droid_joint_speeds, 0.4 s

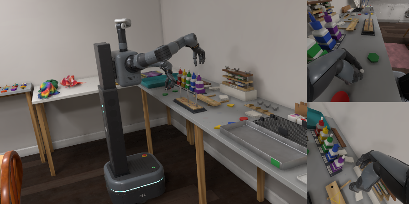R joints 75 95 -59 124 95 -58 22, 553 -226 269, 1 0 -100, 87 49 1, 60, tips 16 8 124, 27 84 125, 6 85 125, -13 40 67. L joints 37 66 -47 119 102 -64 -3, 417 104 29, -52 -11 -85, -44 88 16, 1, tips 16 -33 123, 24 -56 125, 6 -44 68, -13 -41 61. Torso joints 587. Base. Camera -482 -2172 669, 30 91 -29, 93 -34 -10

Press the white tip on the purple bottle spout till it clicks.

[0.00, 0.00, 0.00, 0.00, 0.00, 0.00, 0.00, 0.38, 0.000, 0.000, 0.000, 0.000, 0.000, 0.000, 0.000, 0.000, 0.000, 0.000, 0.000, 0.000, 0.00, -0.03, -0.02, -0.03, -0.04, 0.01, -0.02, 1.00, 0.000, 0.000, 0.000, 0.000, 0.000, 0.000, 0.000, 0.000, 0.000, 0.000, 0.000, 0.000, 0.000, 0.000, 0.000, 0.000]
